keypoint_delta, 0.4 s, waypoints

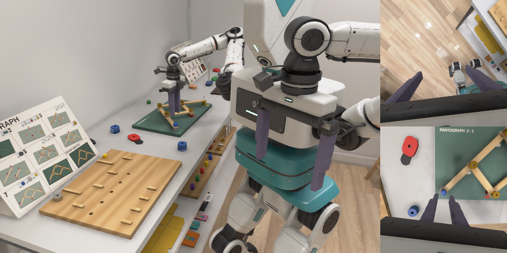R -83 543 1318, 0 100 0, 52 0 85, 32. L 193 335 506, 0 100 0, -57 0 82, 128. Base. Camera 1442, -1 43 90, 100 2 0

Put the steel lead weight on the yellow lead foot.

R500500500 B543500501
